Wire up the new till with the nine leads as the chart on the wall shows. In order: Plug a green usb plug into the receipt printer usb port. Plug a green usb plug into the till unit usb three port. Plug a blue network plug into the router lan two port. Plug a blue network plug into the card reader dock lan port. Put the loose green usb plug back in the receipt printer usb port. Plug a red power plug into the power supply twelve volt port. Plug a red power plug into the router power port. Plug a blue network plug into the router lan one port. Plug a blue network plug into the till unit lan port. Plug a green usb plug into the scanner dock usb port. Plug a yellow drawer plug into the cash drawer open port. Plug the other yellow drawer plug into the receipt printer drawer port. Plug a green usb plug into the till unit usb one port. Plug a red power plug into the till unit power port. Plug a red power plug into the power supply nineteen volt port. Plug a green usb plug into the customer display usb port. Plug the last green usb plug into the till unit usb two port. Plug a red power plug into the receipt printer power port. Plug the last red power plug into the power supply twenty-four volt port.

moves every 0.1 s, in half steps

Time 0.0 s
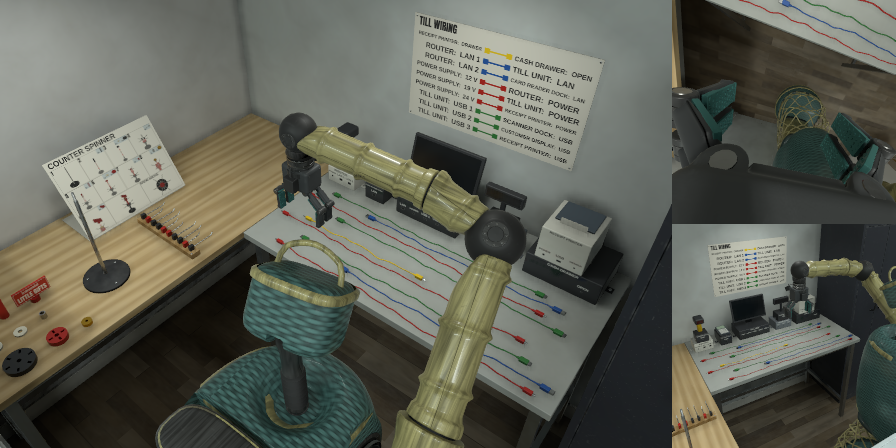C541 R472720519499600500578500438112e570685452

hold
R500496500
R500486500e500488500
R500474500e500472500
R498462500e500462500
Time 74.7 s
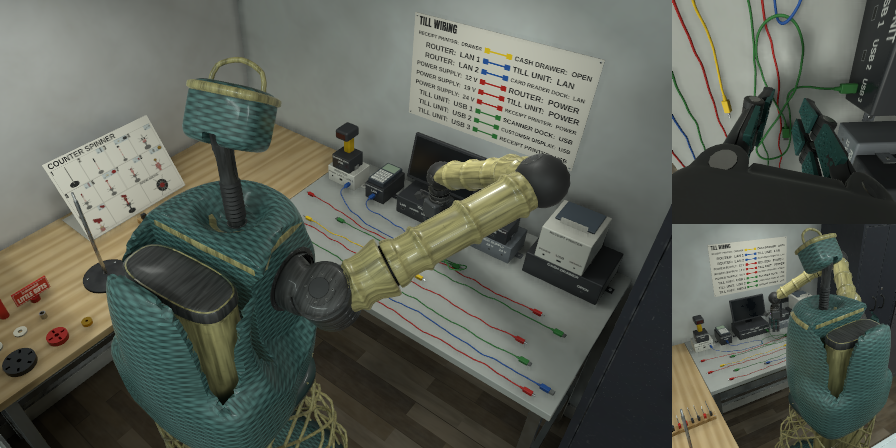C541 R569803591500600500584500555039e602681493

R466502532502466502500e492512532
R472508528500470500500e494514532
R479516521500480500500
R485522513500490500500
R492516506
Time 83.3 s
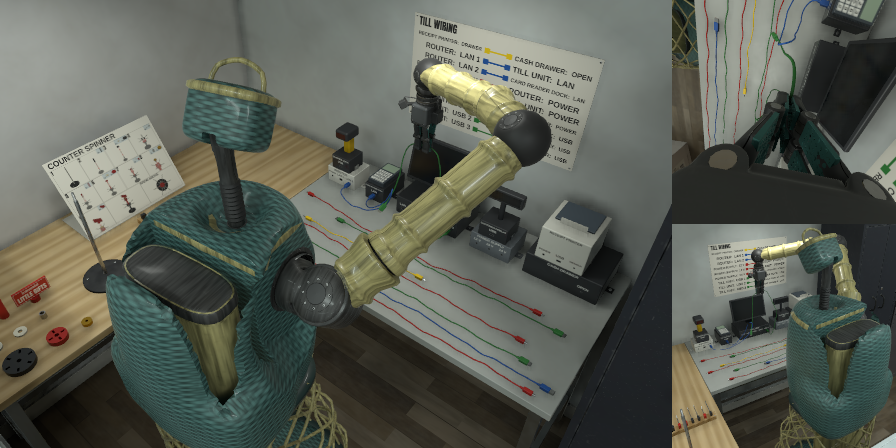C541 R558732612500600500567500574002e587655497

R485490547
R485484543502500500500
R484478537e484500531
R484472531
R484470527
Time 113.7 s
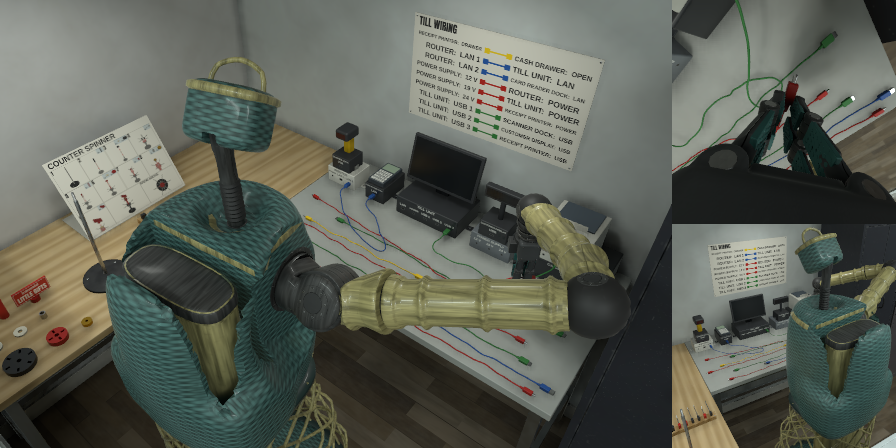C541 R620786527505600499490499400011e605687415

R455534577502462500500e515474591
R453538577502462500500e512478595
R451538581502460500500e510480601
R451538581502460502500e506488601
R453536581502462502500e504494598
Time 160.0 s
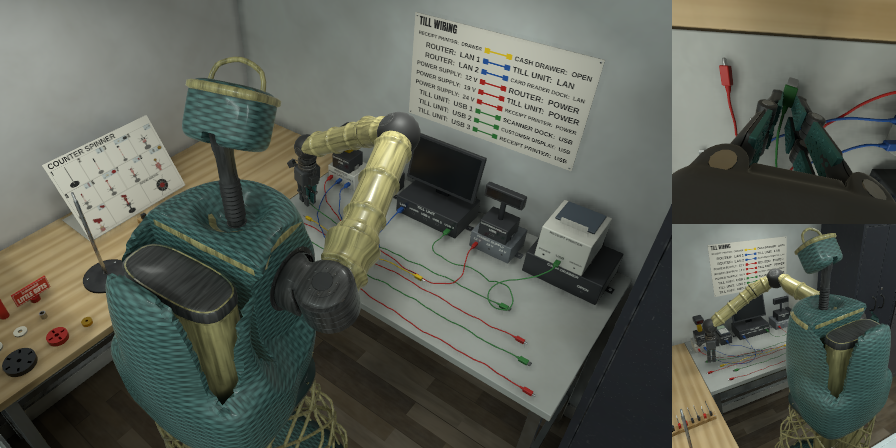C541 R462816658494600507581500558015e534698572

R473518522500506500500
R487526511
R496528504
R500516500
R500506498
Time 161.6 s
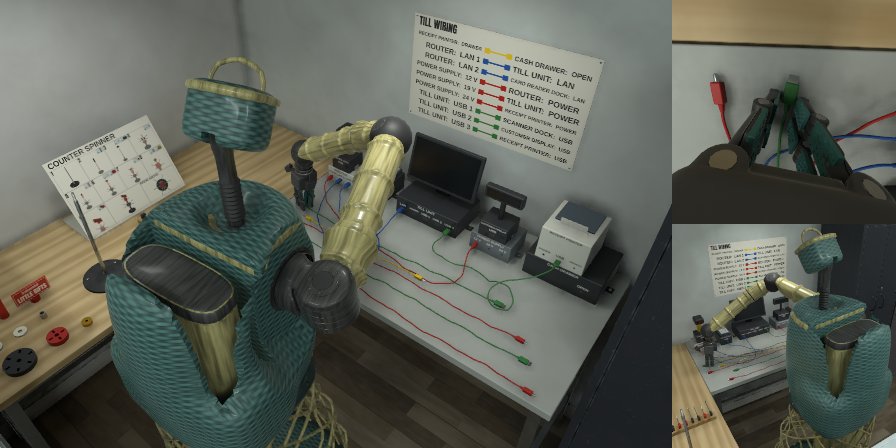C541 R460822659494600508582500557022e530703575

R502502498
hold
R500500500500500500486
R500500500
hold
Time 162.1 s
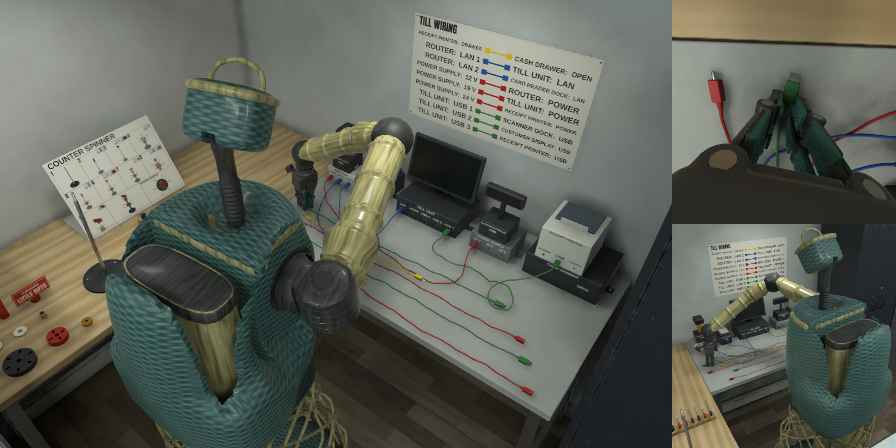C541 R460823659494600508582500557015e530703575

hold
hold
hold
R498480502
R496460508500504500500
R488448525500516500500
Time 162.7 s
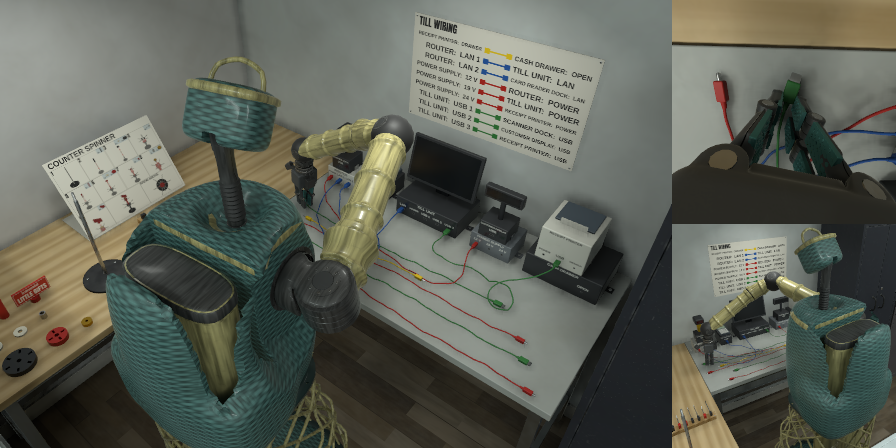C541 R460818660494600508583500556015e530701574

R480444541500530500500e468482506
R475442553500536500500e457486509
R473442556500538500500e449486511
R473442556502538498500e445490513
R477444553502538498500e447490511
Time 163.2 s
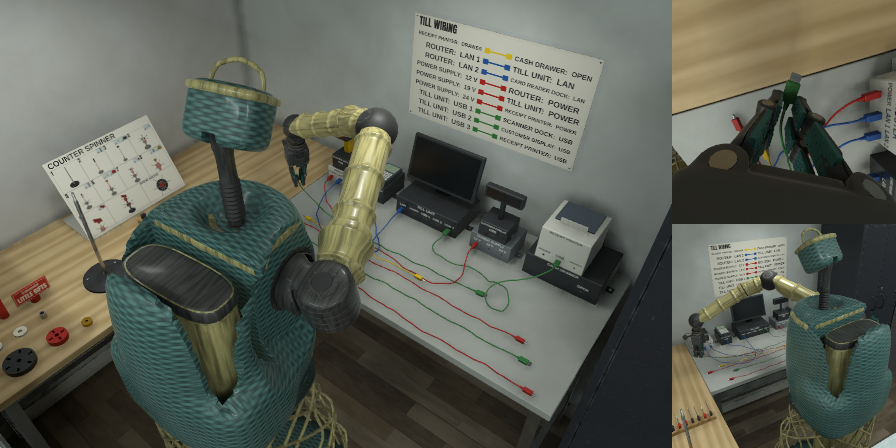C541 R453803673497600509596501527015e518697577

R489454543502538500500
R502464532500538500500
R515478517500538500500
R526490504502538500500
R539500492502538500500
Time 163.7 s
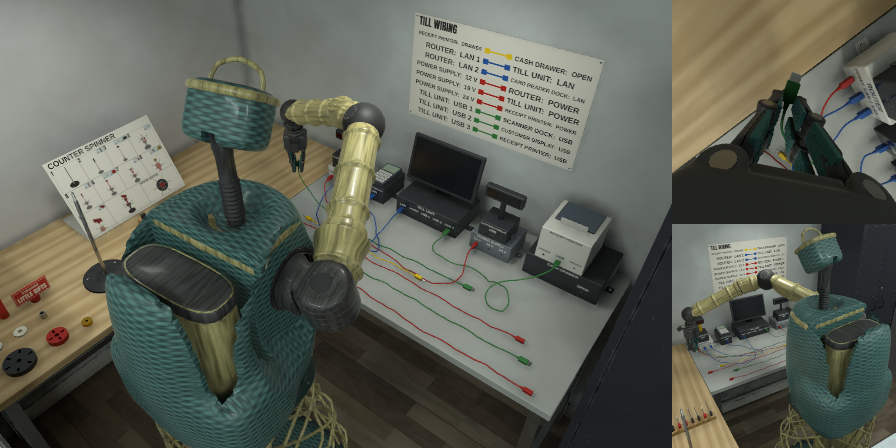C541 R454795681500600509600500494015e511693578

R547504483500538502500e527482492
R553508479498538502500e535482486
R555512477498538500500e531480486
R557514477500538500500e529480488
R553514477500536500500e525480487
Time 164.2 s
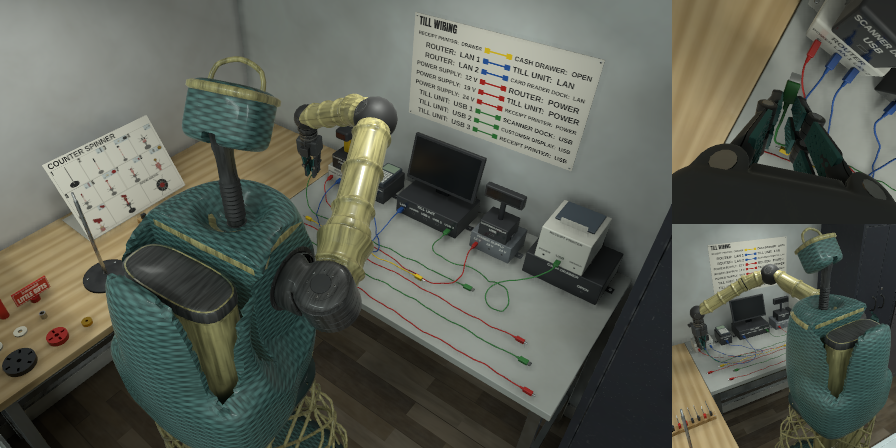C541 R468797676503600509591501459015e519687574

R553512483498536500500e521486489
R553510493498534500500e518496493
R546512509500520500500
R537510518500506500500
R521506513
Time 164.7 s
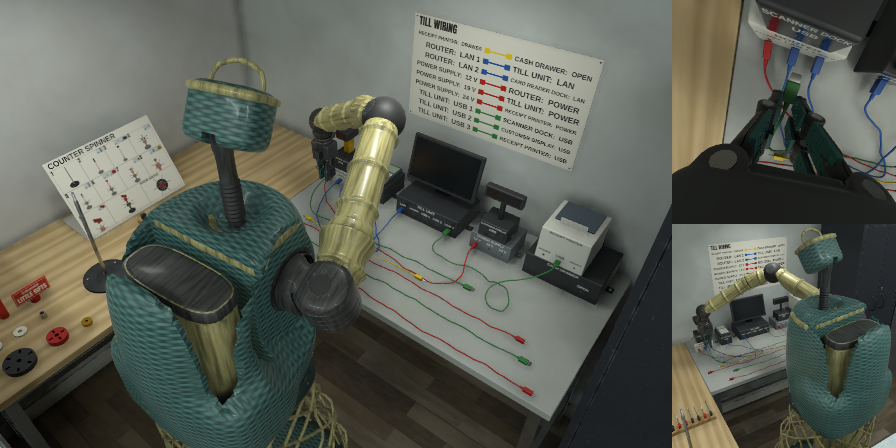C541 R482801675504600507577501437015e524687573

hold
hold
R498498500
R500500504
R501500514
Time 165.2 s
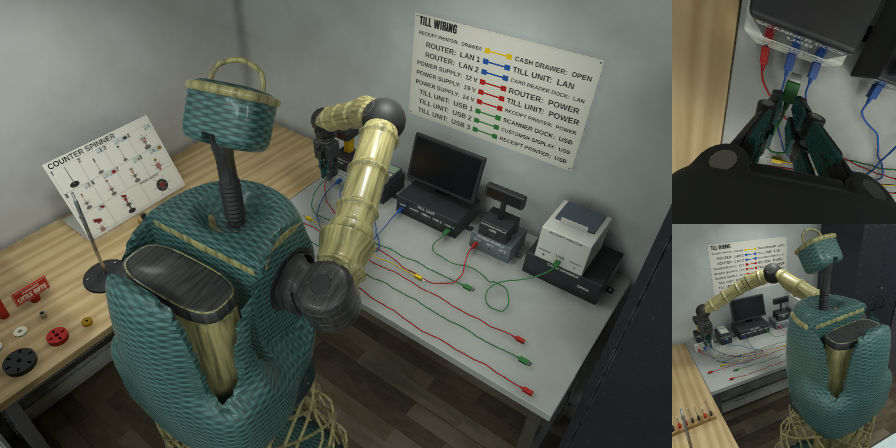C541 R483801675504600508577501437015e524688573

R505500524498502502500
R506500526
R509502523
R511500519
R513500517
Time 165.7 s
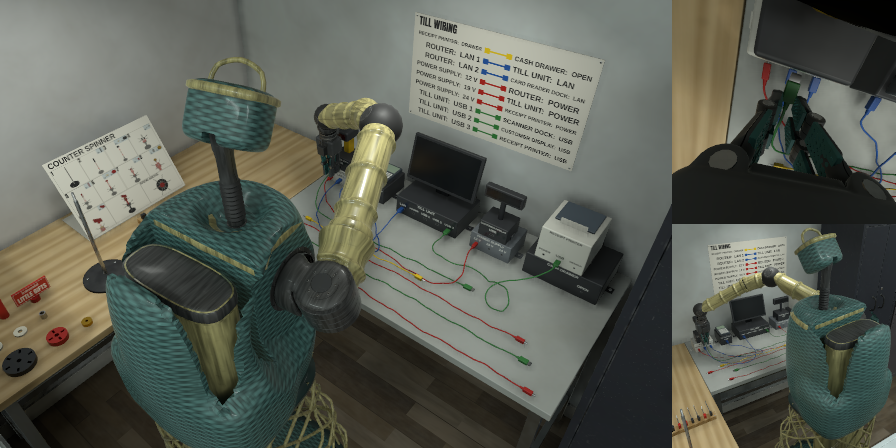C541 R485801682504600506577501436015e522693575

R513500517
R515500519
R509500515e504510502
R502500504
hold
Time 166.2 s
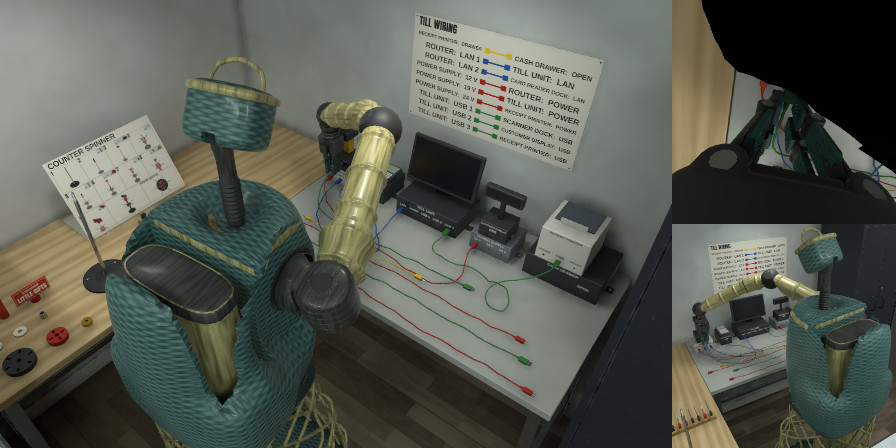C541 R487801684504600506577501436015e522695576

hold
R500498500500500500516
hold
hold
R498500500
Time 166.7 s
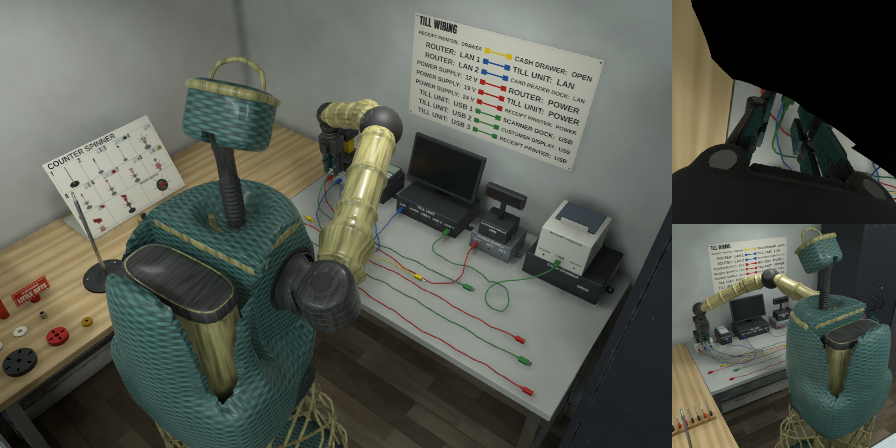C541 R487801684504600506577501436031e522695576

R498496500
R496482496
R495464490500504500500
R498448474500514500500
R507444458500526500500e518434473
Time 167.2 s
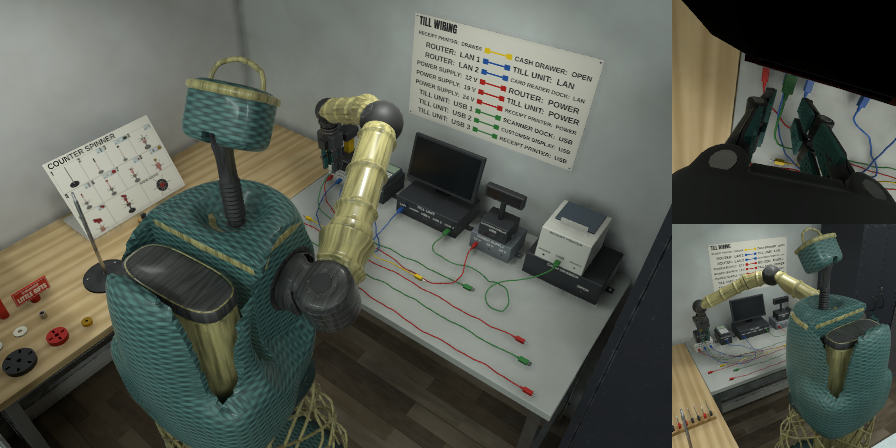C541 R486794681504600506574501433031e523688574

R526462437500534500500e532430466
R541486422498536500500e540432460
R551504413498534500500e543436458
R554512409498534500503e541442456
R556516407498534500503e539446456
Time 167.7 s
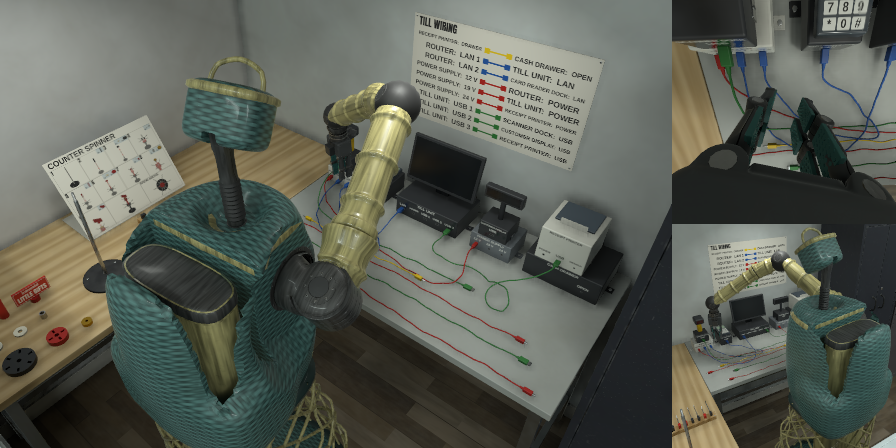C541 R496791660506600505549501413034e532670562

R556514407498534500500e535448456
R556514407498534500500e529450458
R558516407498534500500e527454458
R558516407498534500500e522456459
R556516407498534500500e518458461
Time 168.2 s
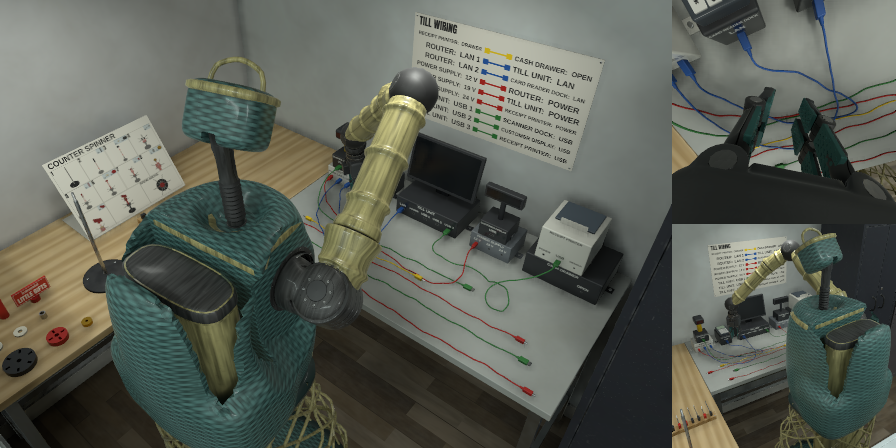C541 R511795635507600503519501402034e539656551

R554514409498532498500e514460463
R552514409498532498500e512464463
R554516409498534500500e510466465
R554516409498534500503e508468466
R554514409498532500500e506468468
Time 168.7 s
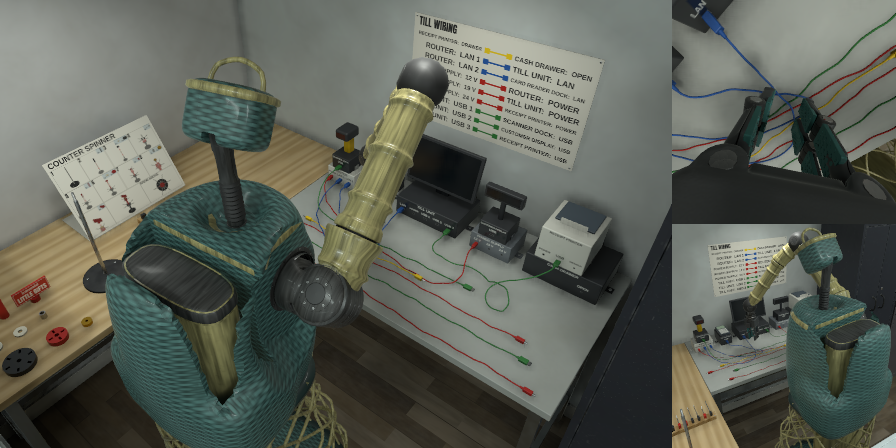C541 R524799613508600500491501400034e542646540

R553514411500532500500e506472468
R553514411500534498500e506474470
R554516409498534498500
R552516409498534500500
R549518413498534500500
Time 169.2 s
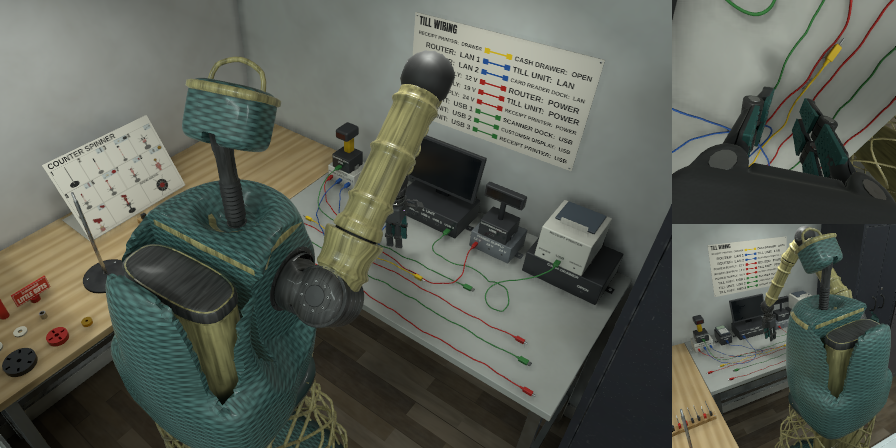C541 R540804585508600498457501410037e543639532

R545522425498532498500e500494492
R536526440498530498500
R524534459498524500500
R513534477500516500500
R505520490
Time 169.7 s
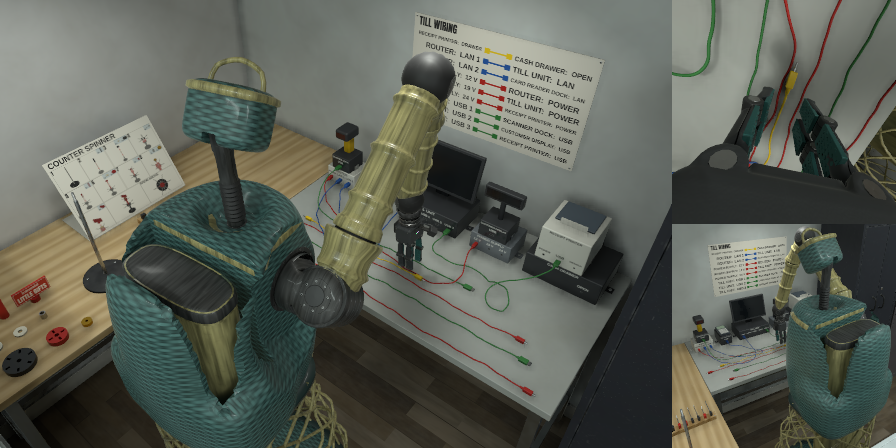C541 R548811571507600495437500422037e543640534

R502506496
R500500500
hold
hold
hold
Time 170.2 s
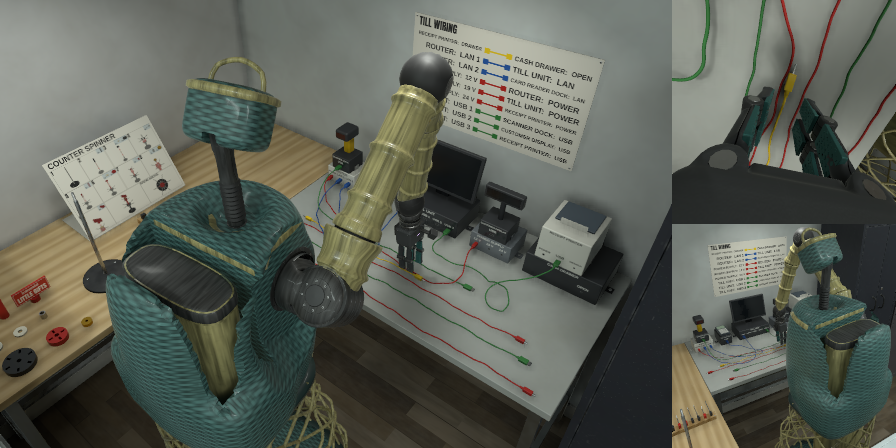C541 R549813570507600495436501423037e543641535

R500512498500502500487
R502524498502502502479
R504530498
R504530498500500500492
R500530496500500500500
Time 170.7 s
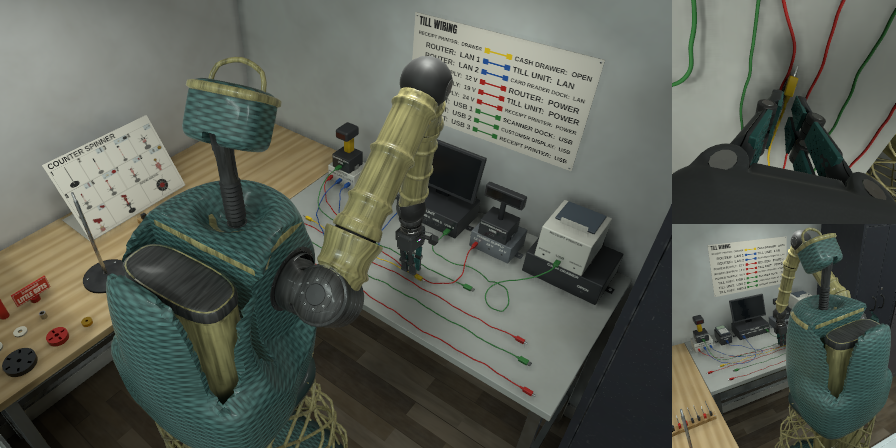C541 R549819570506600496435501424015e543645539

R500524498
R500514500
hold
R498502498500500500485
hold
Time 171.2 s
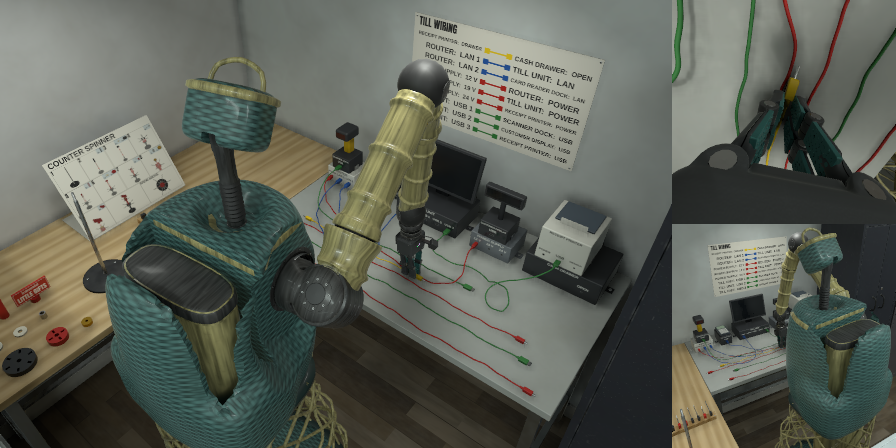C541 R549822569506600496435501424011e543648542

hold
hold
hold
hold
R500482500e511488483
R504462496e518472463
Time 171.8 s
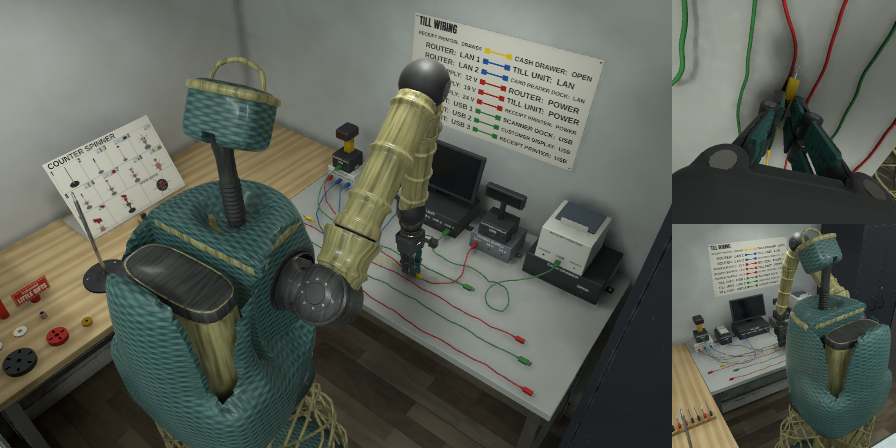C541 R550820570506600496435501424011e543647541

R521444481e530458440
R538438464e541452418
R557446449500492500500e554458409
R570462438500484500500
R578480433498480500500
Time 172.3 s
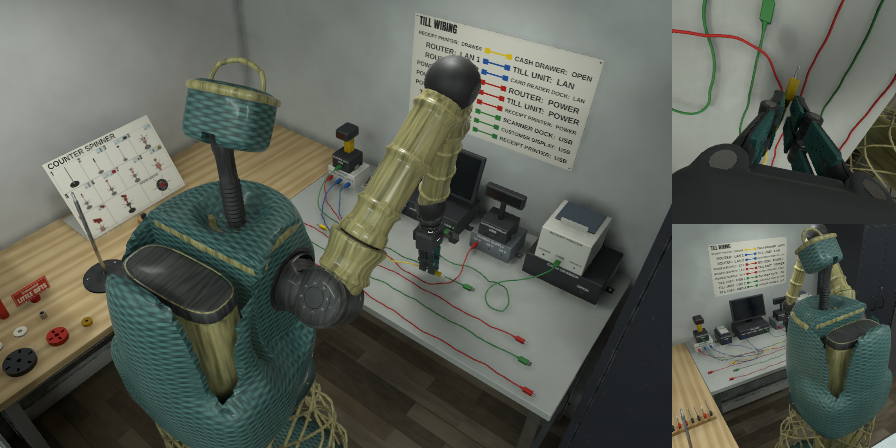C541 R564806557506600497441501419011e554636519

R578492431498480500500e563496426
R578498431498478500500e563502424
R580500431500478500500e559504421
R580500431500478498500e557506417
R578500429500478498500
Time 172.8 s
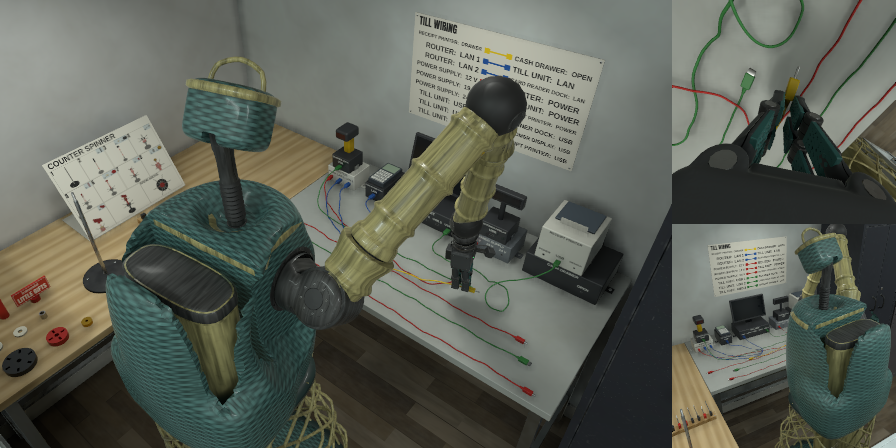C541 R586806537507600498460501409011e572636496

R578500431498478498500
R580500433498478500500e550516401
R580498433500478500500e551520389
R580500431500478498500e545524388
R582500431500478498500e536526394
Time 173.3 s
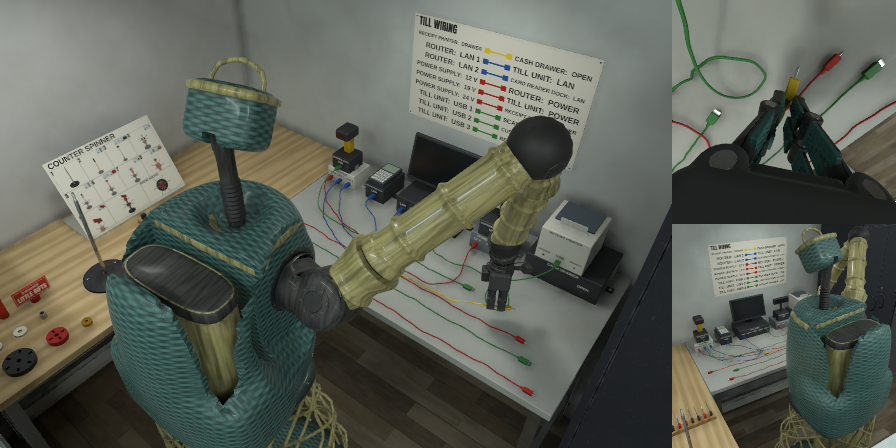C541 R605806519507600499478501403011e585641466

R582500435498478498500e532530394
R586500443498476498500e530536398
R589502451498474498500e528544405
R588504469500472498500
R579504487500470498500
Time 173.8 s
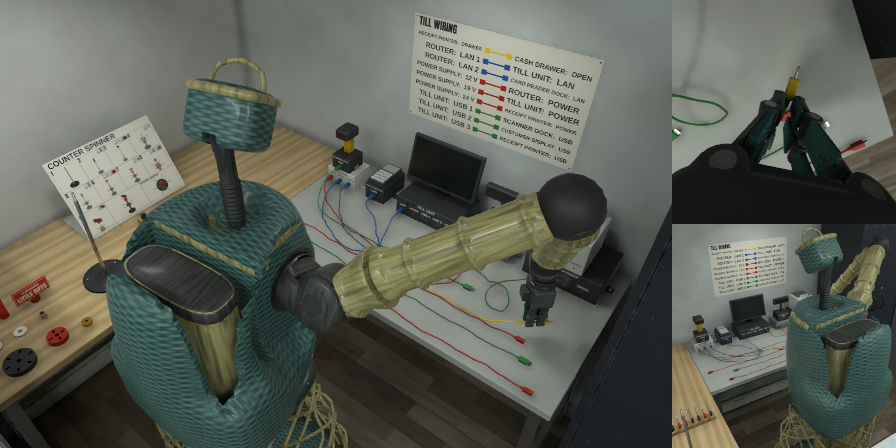C541 R631807503507600501504501400011e593653437

R562504498498466498500e522544459
R548502507498464498500
R541502512500464498500
R541504514500464498500
R541506520500464500500e521544483
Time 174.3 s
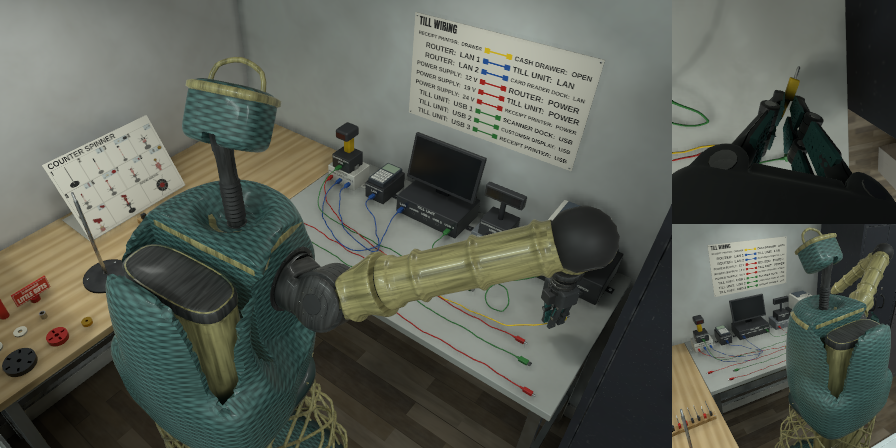C541 R644808505507600502537499407011e599664429

R540504526500462500500e521546489
R540504528500462498500e520542497
R540506530500464498500e520540505
R538506532500464498500e519538511
R538510534500466498500e519538515
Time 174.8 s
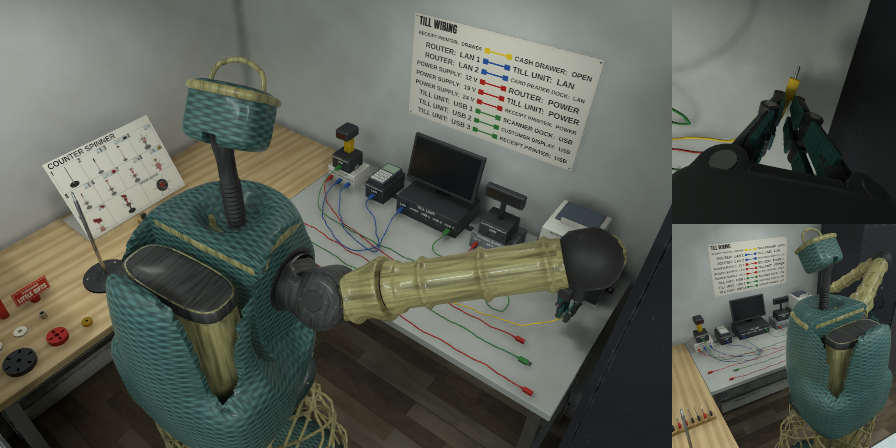C541 R656810513506600504567498426011e604676429

R536514536500470498500e519536525
R534518536500478500500
R530520534500488500500
R524520530
R513512517502500498500
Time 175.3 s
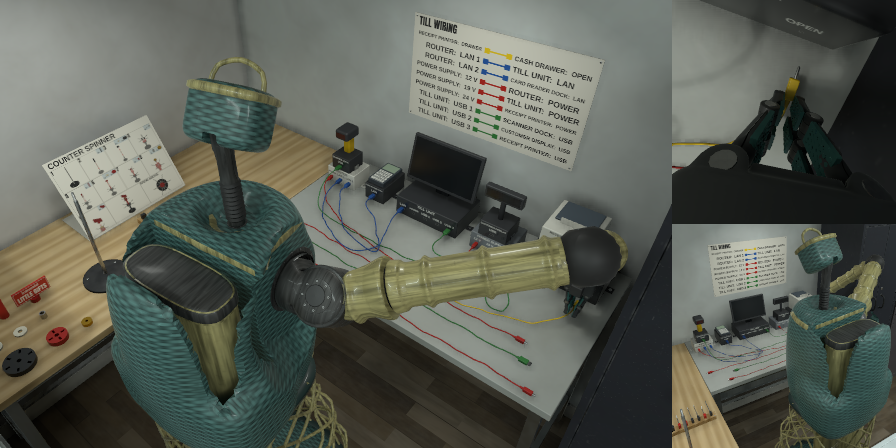C541 R664816521505600504577498436011e609684438

hold
hold
hold
hold
hold
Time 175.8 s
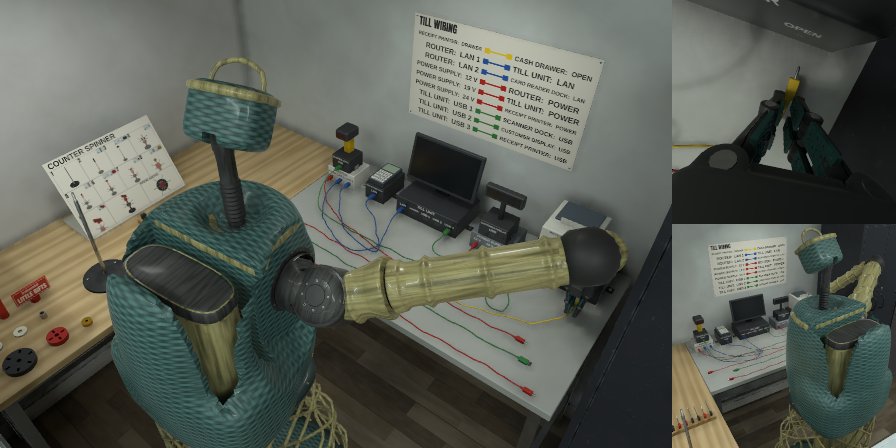C541 R664816522506600505576498436011e609684438

hold
hold
R498496498
hold
R498498502
R498500502
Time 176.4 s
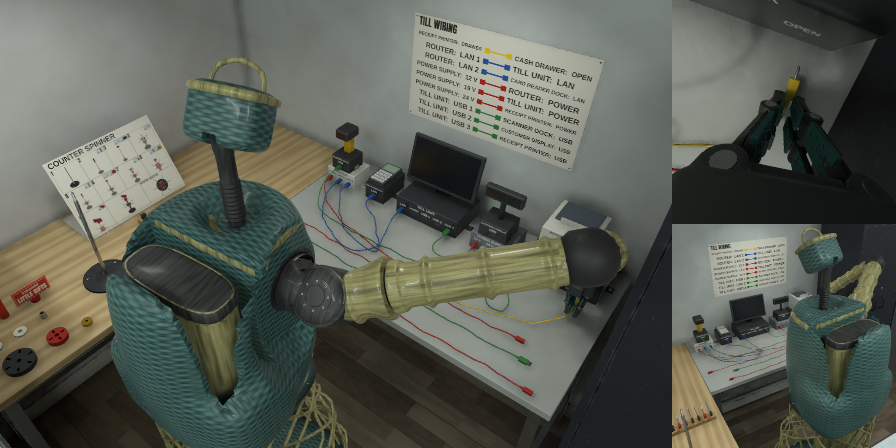C541 R664816521506600505576499435011e609684438

R500500508
R503502518500498500500
R506502526
R508502527500498498500
R509500521502498498500e505510512
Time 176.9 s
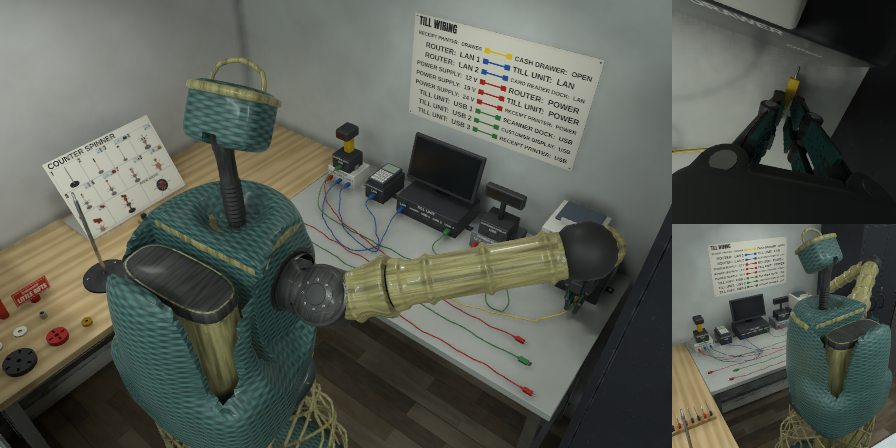C541 R666816526506600504577498436011e610685444

R509498517e506512508
R511498517e503508512
R511500519
R513500519
R515498521
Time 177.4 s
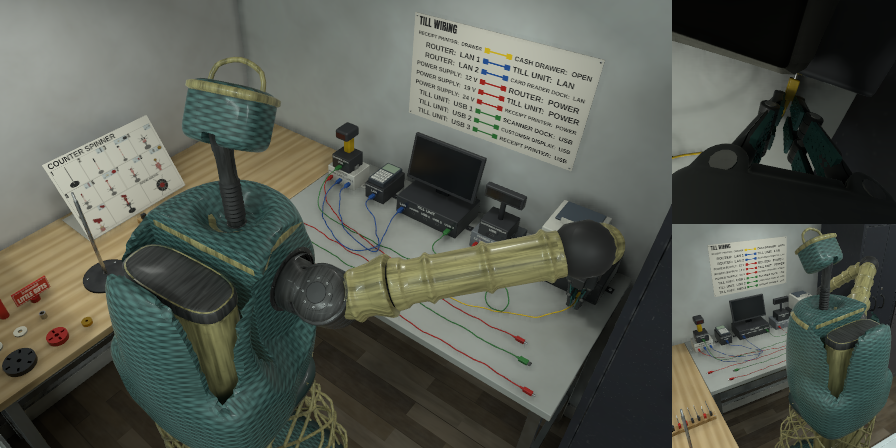C541 R669817530505600505577499437011e611687447

R513498519
R507498512
R504500506
hold
hold
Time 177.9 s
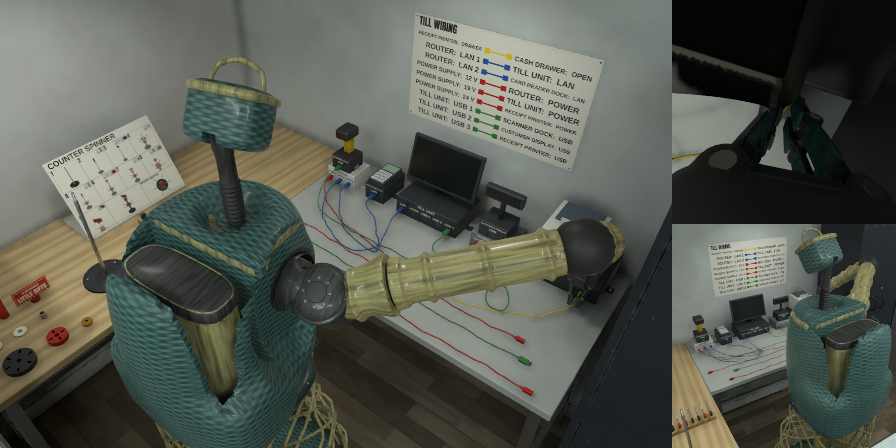C541 R669816531506600505577498436011e611687448

R500498506500498500516
hold
R500500502
hold
R498496498
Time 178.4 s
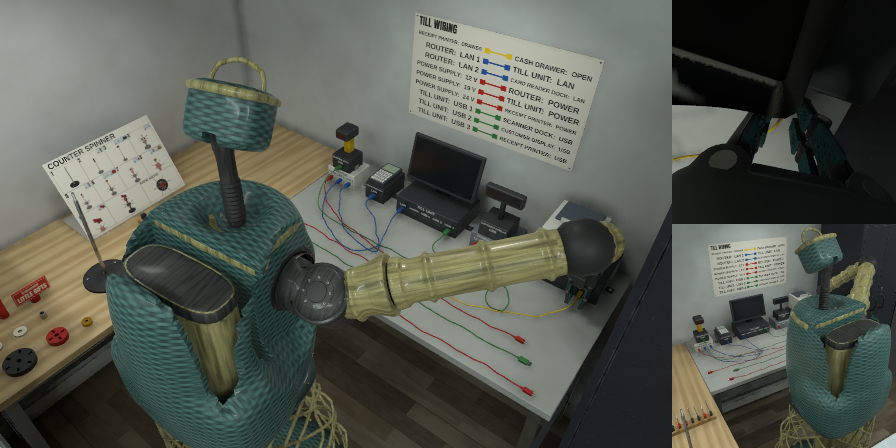C541 R670817531506600505578499437027e611687448

R498478500
R496458498500496500500
R494434496500484500500e490480459
R492414494500472500500e489480449
R492402494500466500500e487476449
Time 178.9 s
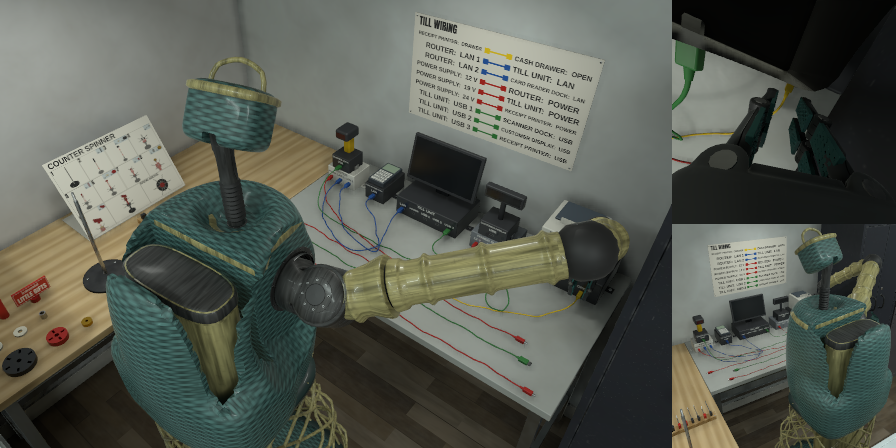C541 R669806530506600506582499443027e609683440

R488400497500464500500e487476453
R478410499498462502500e487480457
R468426500498462502500e488486463
R452454505500462500500
R431482508500462500503
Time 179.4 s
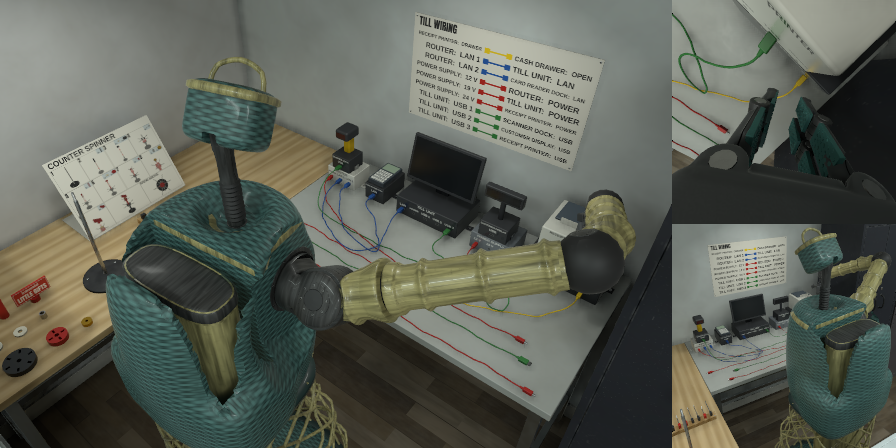C541 R662782530503600508598499478027e605678429

R413506511498464502500
R403520514498464502503e499504488
R399528516500462502500e501508490
R399528516500462502500e502506496
R397526518500462500500
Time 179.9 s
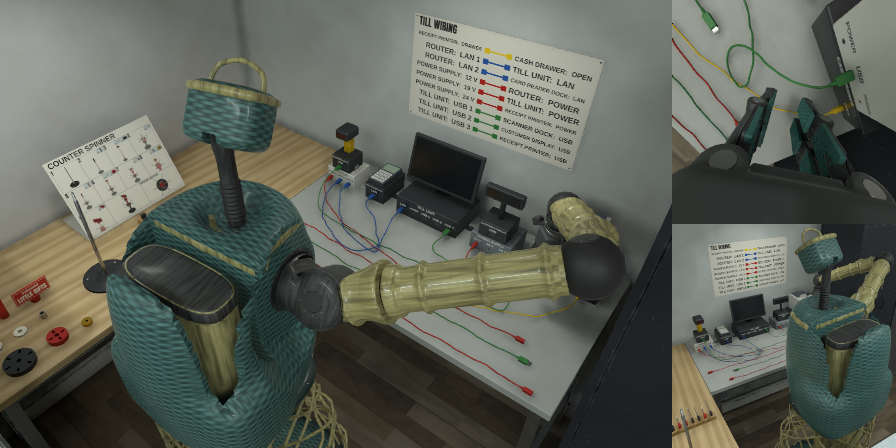C541 R639787533500600507600499510030e604678426

R397528518500464500503
R397528516500464502500e503500516
R397528516502462502500e505504518
R399528516502462502500e504500526
R399528516500464502500e504496536
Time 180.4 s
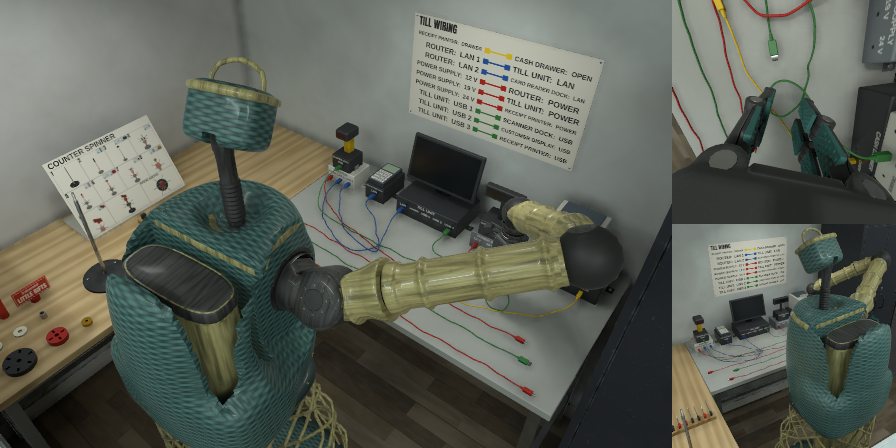C541 R609796539498600507588499547033e605676432

R399528516500464502500
R399528516500464502504
R405528514502462502500e503496552
R411530513502464502500e505502552
R425534512500466502500e507506553
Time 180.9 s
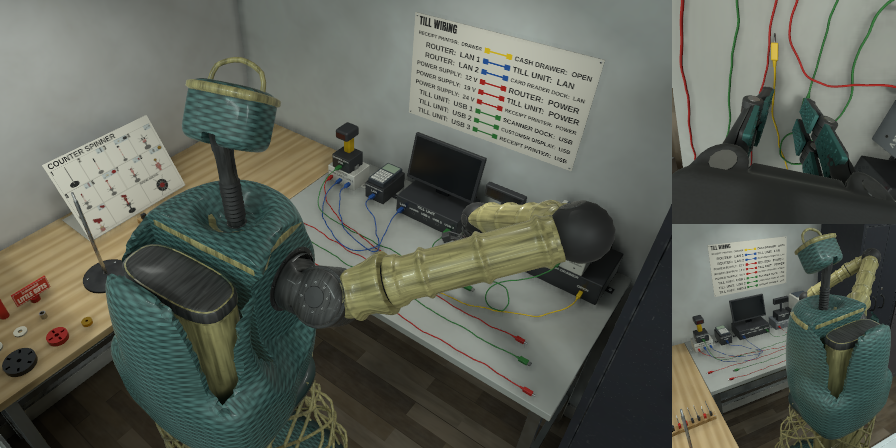C541 R583804544495600505567499574038e606674446

R439540510500470502500
R462542506500476502500
R480538503502482500500
R492522502502490500500
R496508500
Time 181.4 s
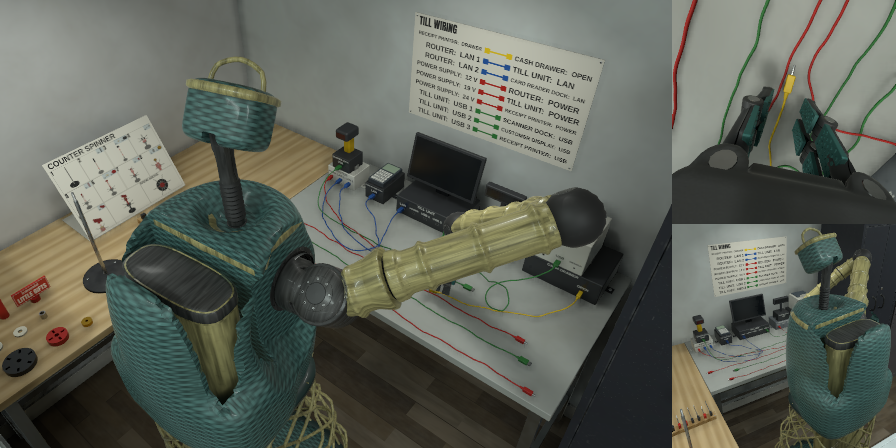C541 R573814546494600504550500586037e607677458

hold
hold
R500510502500500500485
R500522502500498500479
R498528502498498498500
